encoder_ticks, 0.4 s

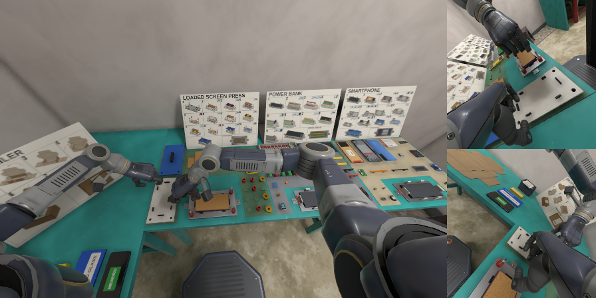R joints 13 67 -93 90 84 -54 -22, 347 116 98, -7 -2 -100, -11 99 -2, 22, tips 17 22 107, 16 75 108, 6 44 74, -10 40 66, -21 39 60. L joints 67 71 -99 77 112 -71 -87, 443 283 67, 0 0 -100, -2 100 0, 26, tips 16 -19 107, 16 -76 108, 6 -44 74, -10 -40 66, -21 -40 59. Torso joints 611. Base. Camera 112 -5 667, 65 -6 -76, -8 -100 0
2190,2815,986,3072,3006,1433,1796,22,17,22,107,16,75,108,6,44,74,-10,40,66,-21,39,60,2815,2859,919,2923,3318,1235,1063,26,16,-19,107,16,-76,108,6,-44,74,-10,-40,66,-21,-40,59,611,0,0,2048

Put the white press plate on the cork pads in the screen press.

2027,2800,987,2953,2872,1527,1947,10,18,29,107,17,63,108,6,44,74,-10,41,65,-21,39,60,2768,2828,916,2867,3308,1249,1029,9,17,-30,107,18,-63,108,6,-44,74,-10,-40,65,-21,-40,59,610,0,0,2048
